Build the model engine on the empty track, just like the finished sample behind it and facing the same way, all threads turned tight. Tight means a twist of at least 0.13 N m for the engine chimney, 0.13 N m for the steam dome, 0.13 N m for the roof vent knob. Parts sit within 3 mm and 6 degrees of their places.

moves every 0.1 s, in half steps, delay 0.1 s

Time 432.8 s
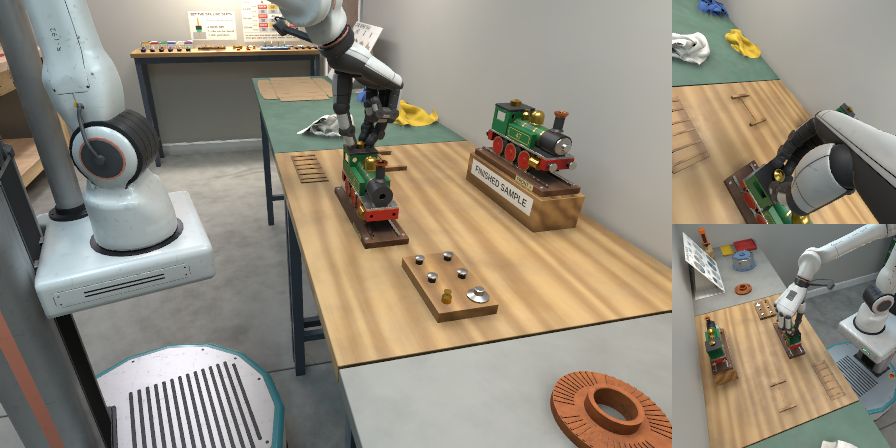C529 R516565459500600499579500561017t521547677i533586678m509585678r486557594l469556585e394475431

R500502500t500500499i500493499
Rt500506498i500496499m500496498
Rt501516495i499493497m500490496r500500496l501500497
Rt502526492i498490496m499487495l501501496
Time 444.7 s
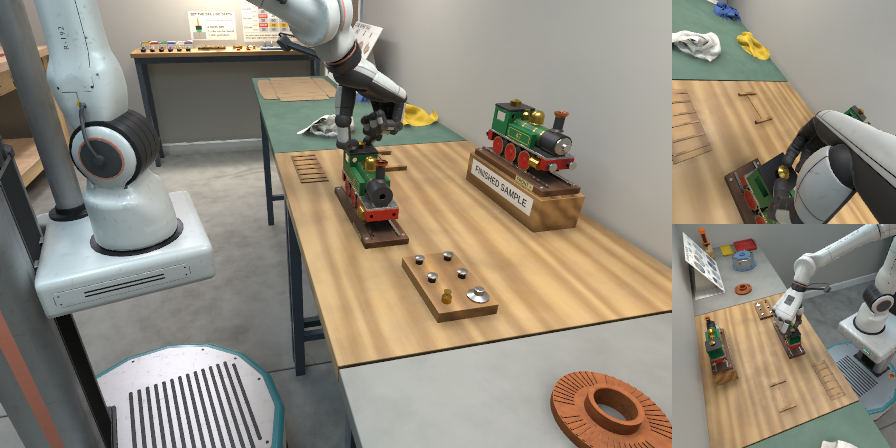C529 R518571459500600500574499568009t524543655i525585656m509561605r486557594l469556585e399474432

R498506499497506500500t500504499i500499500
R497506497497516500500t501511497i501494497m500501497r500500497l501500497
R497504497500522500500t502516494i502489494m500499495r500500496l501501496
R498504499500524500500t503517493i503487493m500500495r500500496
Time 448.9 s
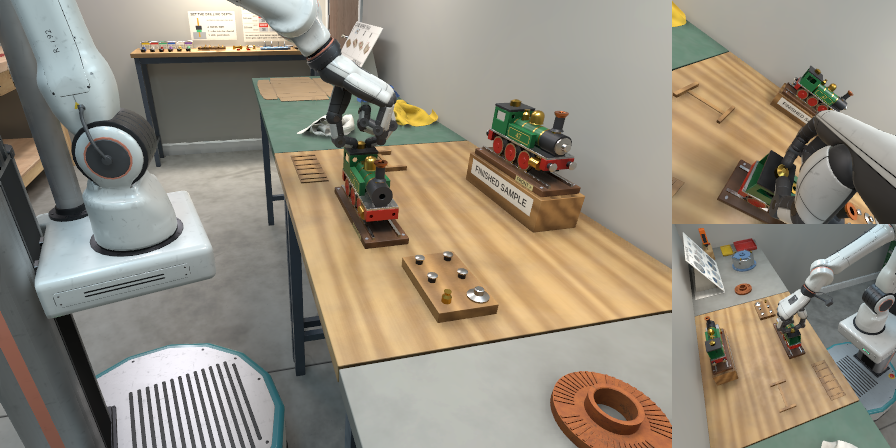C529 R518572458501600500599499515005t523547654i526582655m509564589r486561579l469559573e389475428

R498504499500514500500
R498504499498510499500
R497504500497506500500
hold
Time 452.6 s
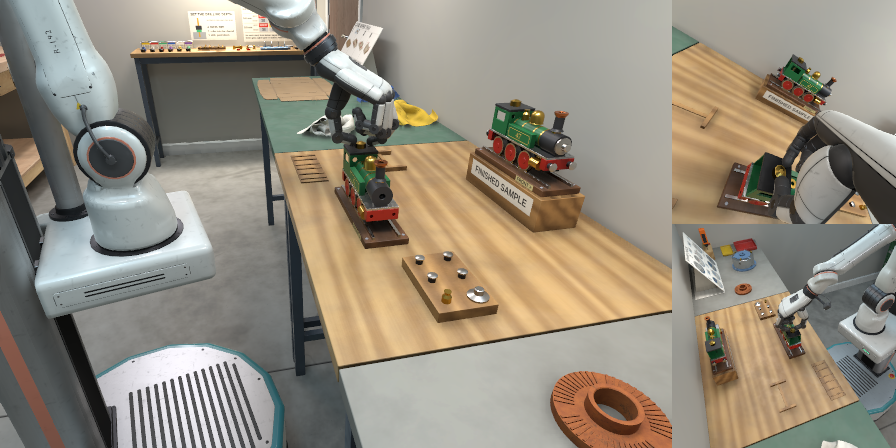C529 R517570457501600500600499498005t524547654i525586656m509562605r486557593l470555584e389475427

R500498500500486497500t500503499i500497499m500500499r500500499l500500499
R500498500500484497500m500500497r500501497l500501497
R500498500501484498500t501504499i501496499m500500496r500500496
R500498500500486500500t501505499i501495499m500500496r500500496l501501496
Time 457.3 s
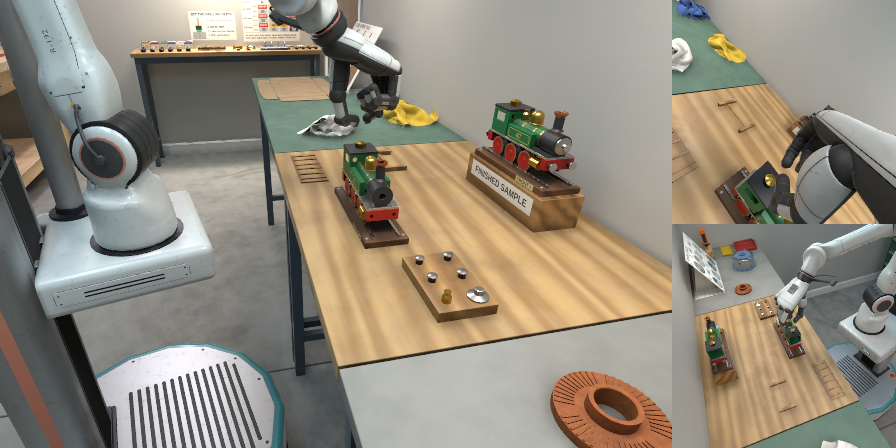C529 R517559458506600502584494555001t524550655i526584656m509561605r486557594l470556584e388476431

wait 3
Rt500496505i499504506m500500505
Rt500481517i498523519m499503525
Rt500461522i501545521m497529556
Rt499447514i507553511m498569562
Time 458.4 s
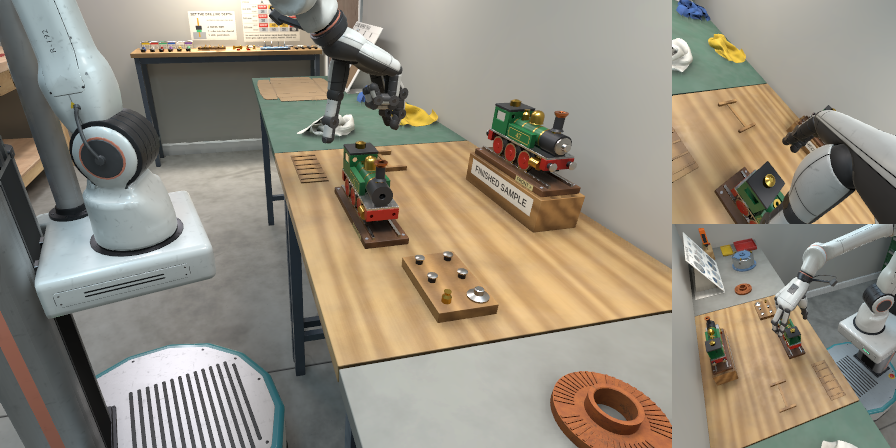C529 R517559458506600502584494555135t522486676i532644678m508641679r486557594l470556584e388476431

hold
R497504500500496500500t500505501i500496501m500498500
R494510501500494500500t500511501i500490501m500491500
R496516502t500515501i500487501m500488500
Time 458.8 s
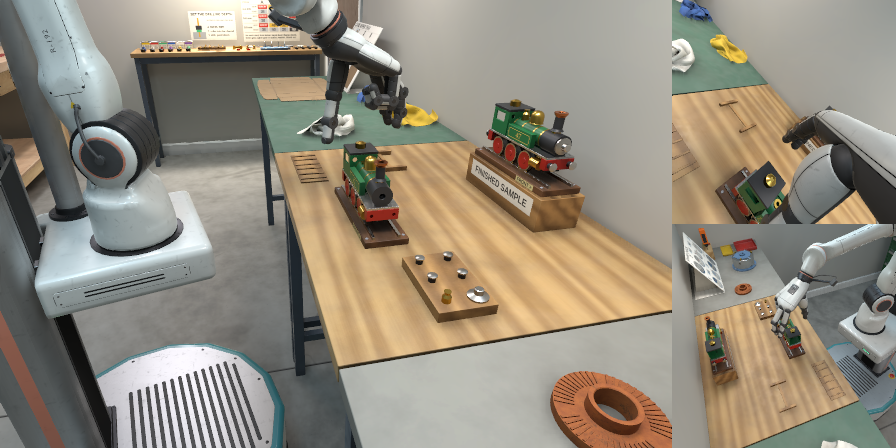C529 R517560459506600502582494556136t521488676i534645678m509646678r486557594l470556584e388476431

R497518500t500513500i500489500m500488500
R498512499t500512500i500490500m500488500
Rt500513500i500490500m500488500
Rt500514500i500490500m500488500
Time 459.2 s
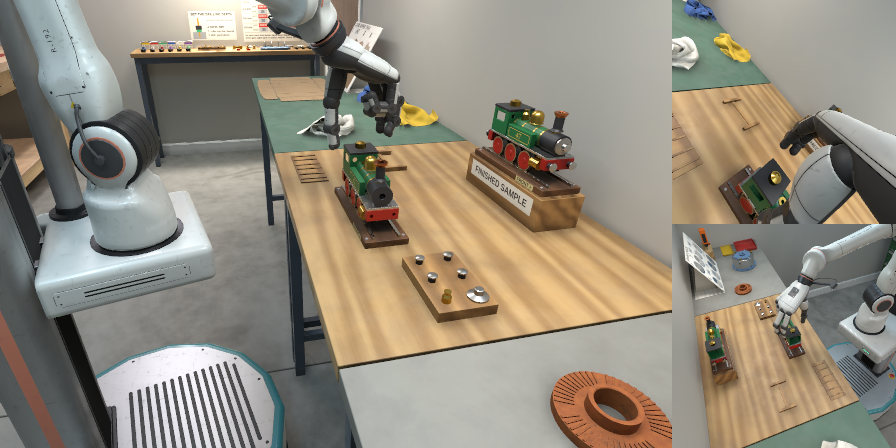C529 R516563459506600503582494557102t522506677i534629678m509630678r486557594l470556584e389475431

Rt500512500i500490500m500488500
Rt500510500i500490500m500488500
Rt500509500i500489500m500488500
R500498500t500509500i500489500m500488500
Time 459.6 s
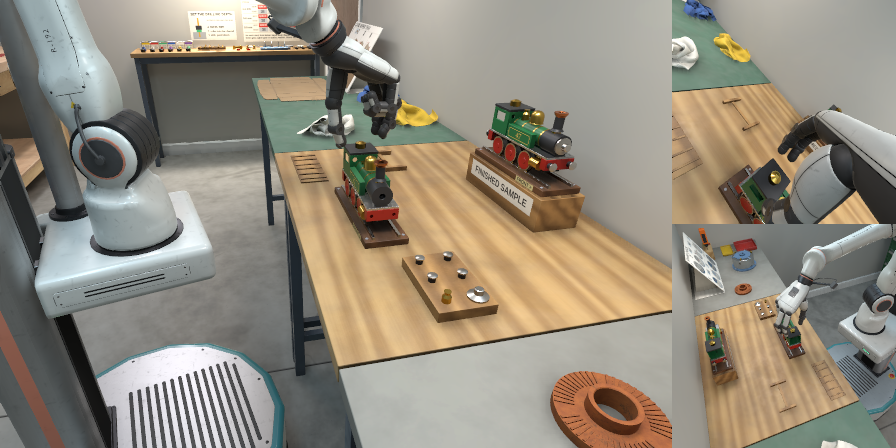C529 R516563459506600503582494557072t522521677i534616678m509614678r486557594l470556584e389475431

R502498501t500509500i500488500m500488500
Rt500509500i500487500m500488500
Rt500509500i500486500m500488500
Rt500509500i500486500m500488500
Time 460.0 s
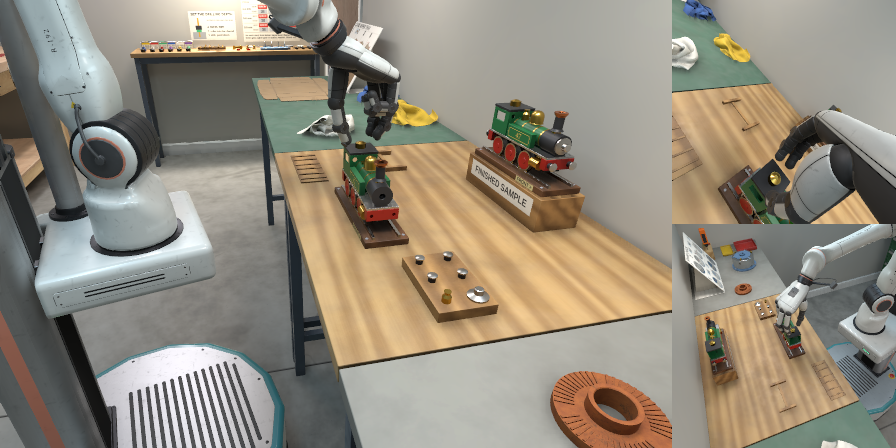C529 R516563459506600503582494557044t522533677i534599679m509598678r486557594l470556584e389475431

Rt500510500i500486500m500488500
Rt500510500i500493500m500490500
Rt500511500i500493499
Rt500502499i499495499m500498499
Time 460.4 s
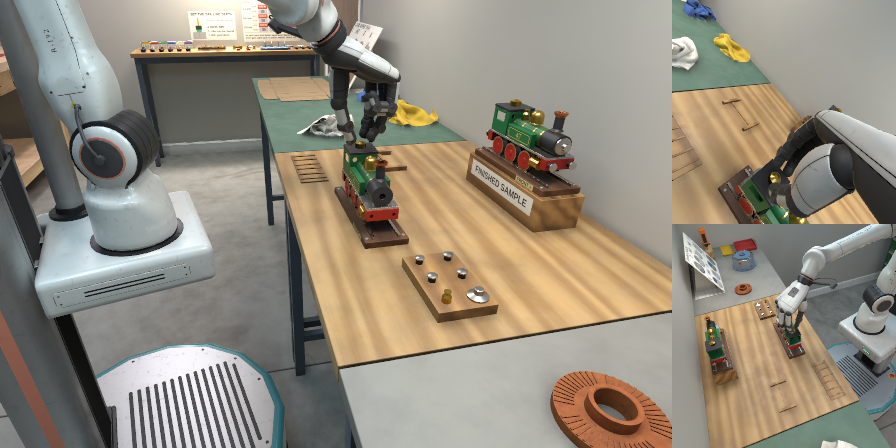C529 R516563459506600503582494557017t522545677i534585679m509583678r486557594l470556584e389475431

Rt501510497i499491498m500493498r500501497l500500498
Rt500503500i500499500m500499500r500500501l500499500
Rt500507499i500499499m500498499r500500499l500500499
R498500499t499496501i500504501m500503501r500500502l500500501
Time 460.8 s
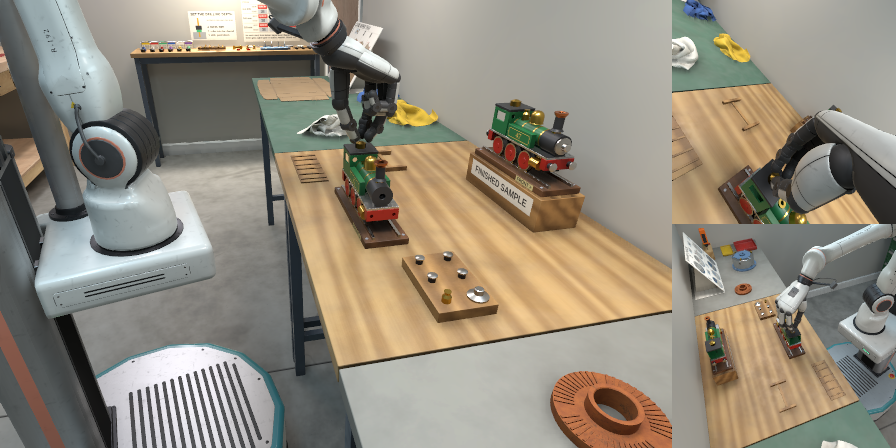C529 R516563459506600503582494557005t522553676i533578677m509579677r486557593l470555584e389475431

R498502499t499499501
hold
R500502500
hold
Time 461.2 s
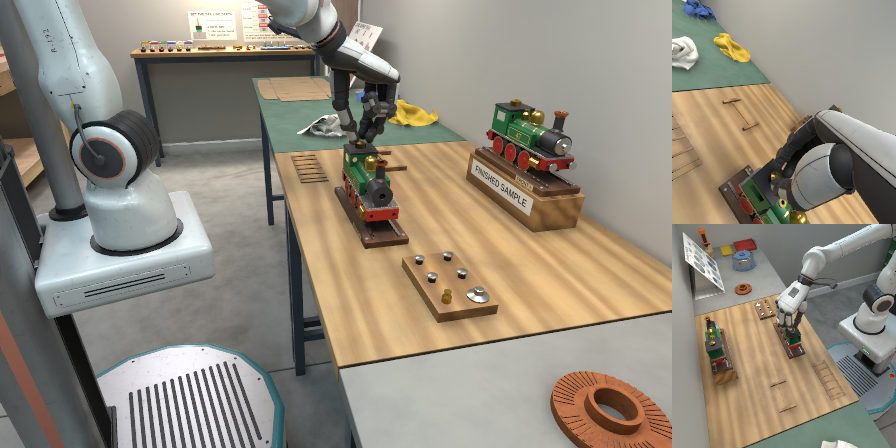C529 R516563459506600503582494557008t521552677i533581678m509581678r486557594l469556584e389475431

R498502499502498501500
hold
hold
hold
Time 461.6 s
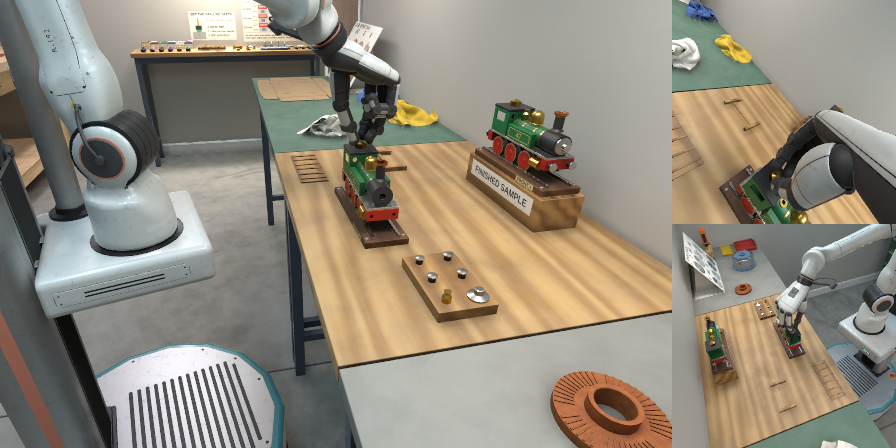C529 R516563459505600503582494557008t521552677i533581678m509581678r486557594l469556584e389475431

R500504500
R500508500
R498510499
R498512499
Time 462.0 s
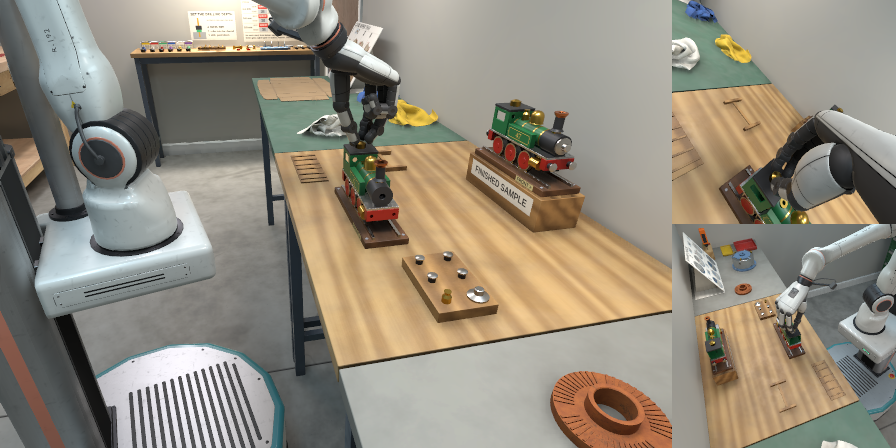C529 R516564459506600503582494557007t521552677i533581678m509580677r486557594l469556584e389475431

R498516499m501501501
R498518499m501502502
R497518497
R496518499499500502500m500503503
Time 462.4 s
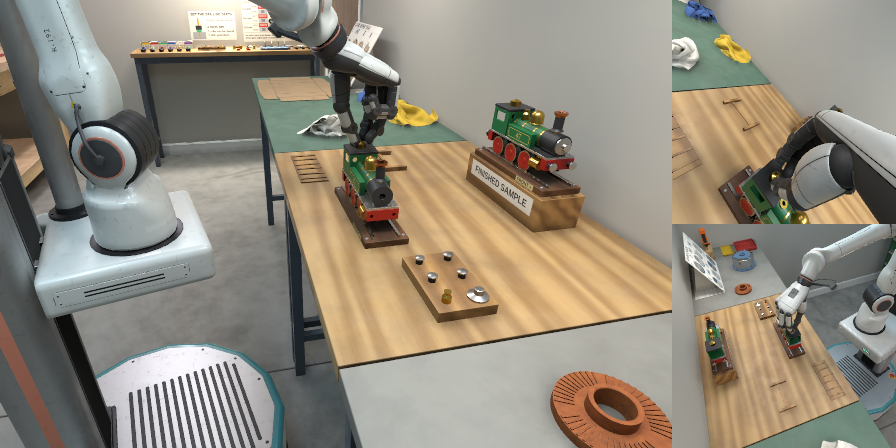C529 R517564459506600504582493557007t521552677i533581678m509580676r486557594l469556584e390475431

hold
Rm500504504
R497518497500502503500
R497518497500506503500
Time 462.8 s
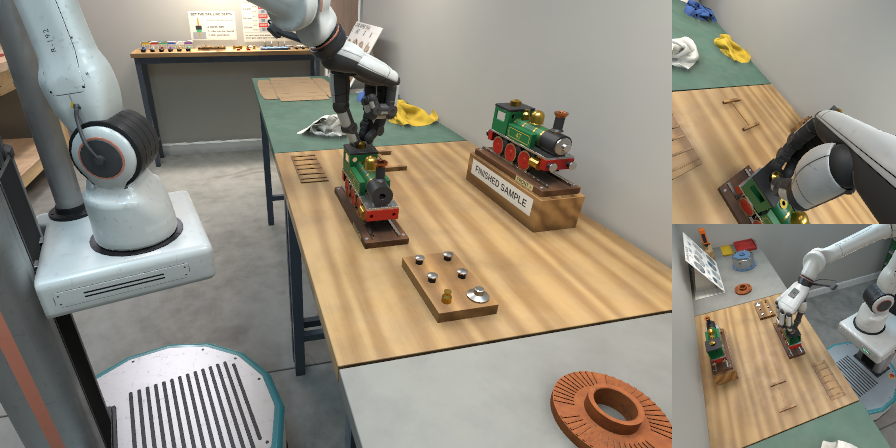C529 R516565459506600503582493557009t521551677i533581678m509582679r486557594l469556584e389475431

R500512500502510501500m500501501
R500510500499512502500i500499500m500499499
R500510500499514502500t501502499
R500510500500512500500t502502499m500498498
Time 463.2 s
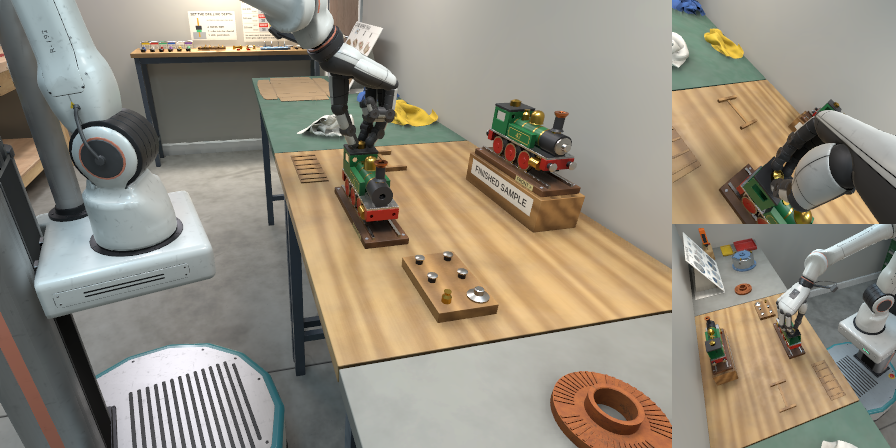C529 R516565459506600503587494549011t520550677i534582678m509584679r486557594l469556584e387476431

R499510502500510500500t502503499i500498499
Rm500497498
R500508500500502500500t502502500
R500508500t503505499i499497500m500496499r500500498l501500499
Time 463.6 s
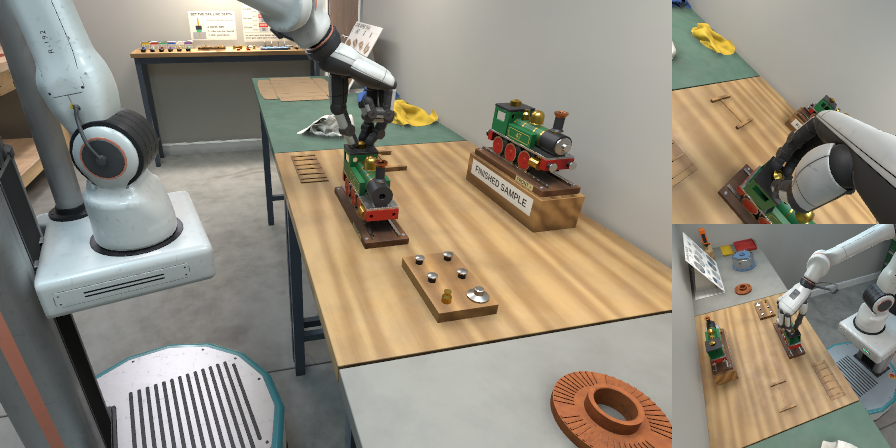C529 R516565459506600503589493545011t520550676i534581678m509583678r486557594l469556584e387476430

Rt502507498i499496499r500500496l501501497
Rr500500496l501501496
R497510500500506500500i499497499r500500496l500500496
R497510500500510500500r500500496l500500497
R497510500499512502500r500500496l500501497
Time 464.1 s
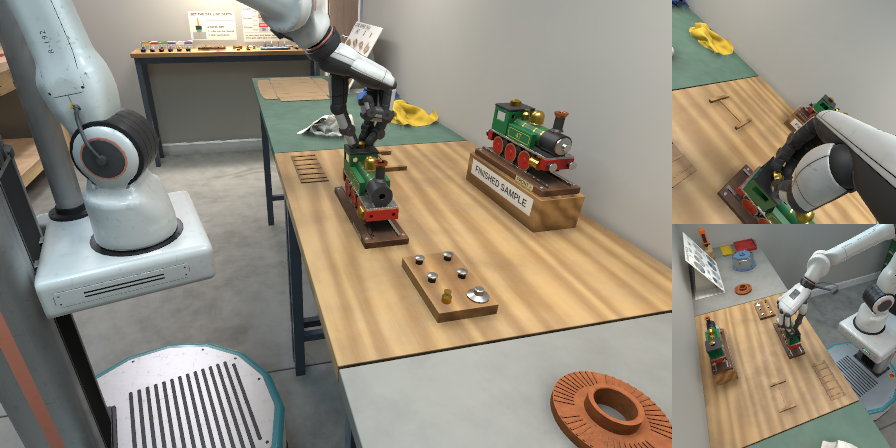C529 R516565459507600503590493544010t519550676i534581678m509582678r486557589l470556580e386476430

R499512502499514502500t503506499m499496498r499501497l500501497
R500512500500514500500r499501497
R498512499500510500500
R497512500499506502500t505506499m500497499r500502498l501500499
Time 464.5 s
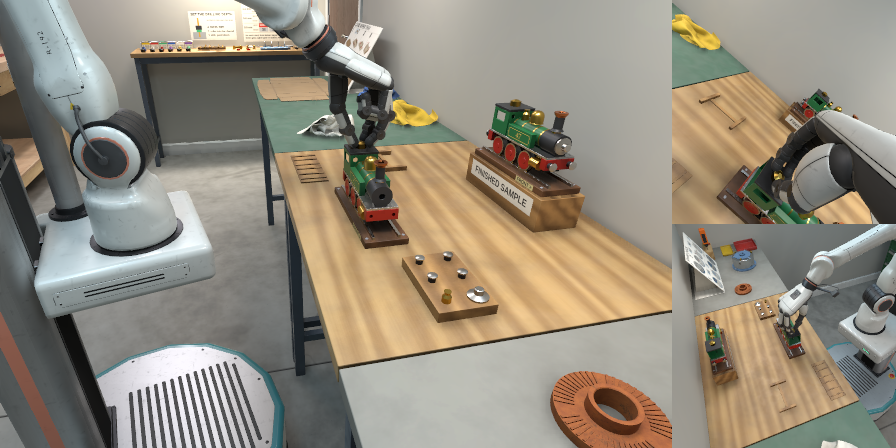C529 R516565459507600502593493535010t518550676i534581678m509582678r486558585l469557577e384476429

hold
R500512500
Rl500501499
Rr500501499
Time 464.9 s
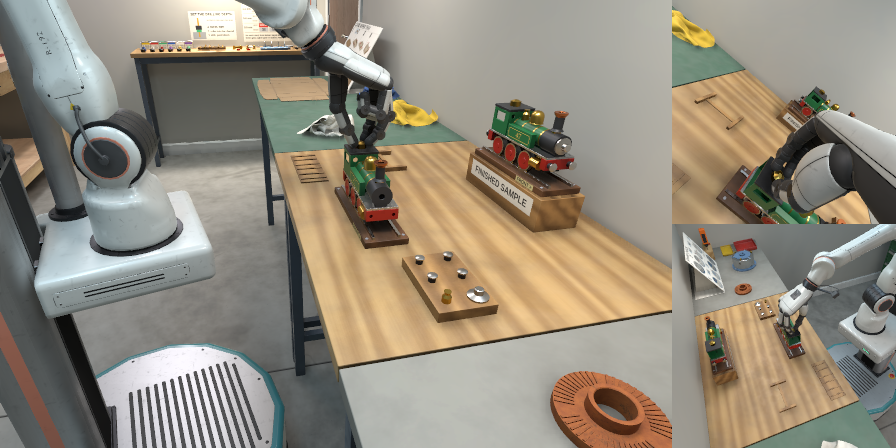C529 R516565459507600502594493533009t519550676i534581678m509582678r486560583l469558575e384476429

Rm500498499
R497512500500504500500
R497512500500510500500
R497514500500514503500
R497514500500516503500
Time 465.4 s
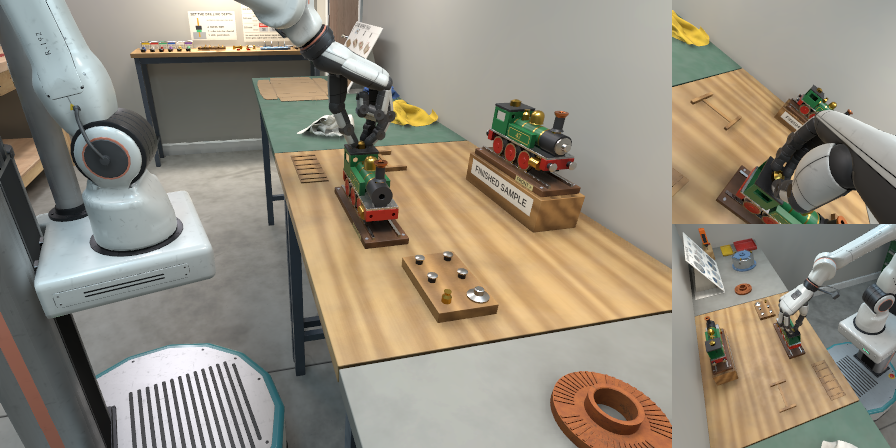C529 R516565459507600502596493528009t518551676i534581678m509582678r486560582l469559575e384477428

R497514500500514500500
R498514499500510500500
R500514500499506502500
hold
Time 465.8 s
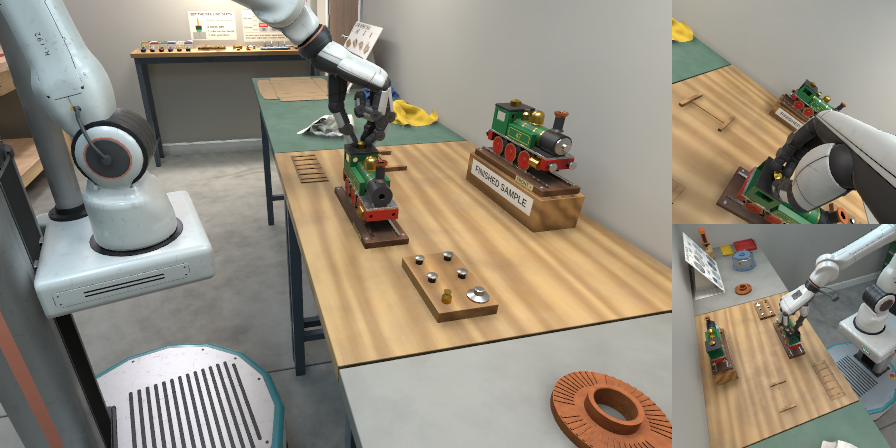C529 R516565459507600501598493520009t518551676i534581678m509583678r486560582l469559575e383477427

Rt506506499i499496499r499500499l501500499
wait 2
R498516499
R498520499
R498522499
R498524499t503504499i499498499m500496499l500500501
Rr500500501
hold
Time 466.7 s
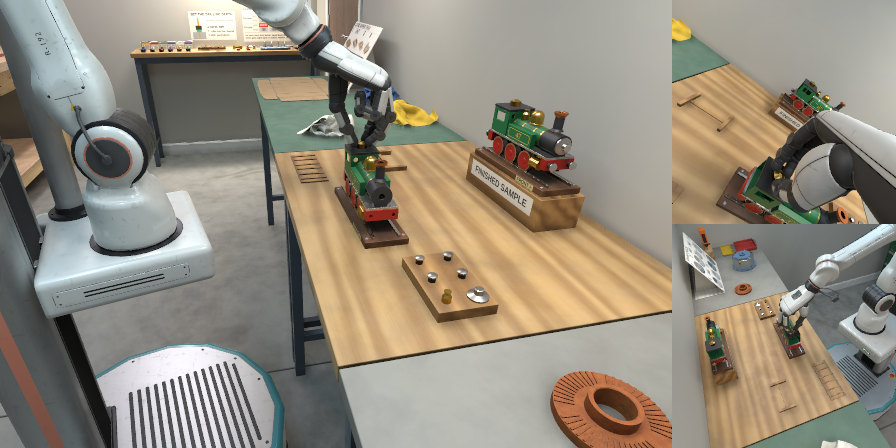C529 R516565459507600501598493519009t519551676i534581678m509583678r485560582l469558574e383477427

Rt503505499i499497499
hold
Rr500499501l501499501
Rr500499503l501499503
Rr500499504l501499503
Rl501499503
Rr500499502
